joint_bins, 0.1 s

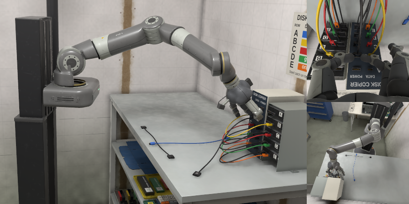R joints -14 66 -66 78 79 80 160, 834 -183 180, 60 22 -77, -32 95 2, 16, tips 0 -22 158, 30 95 176, 0 17 160, -30 96 176. Torso joints 773. Base. Camera 432 -1663 613, 0 97 -26, 100 1 5

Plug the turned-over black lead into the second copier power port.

128 128 128 127 128 128 128 2 128 128 128 128 128 128 128 129 129 128 128 128 128 128 128 128
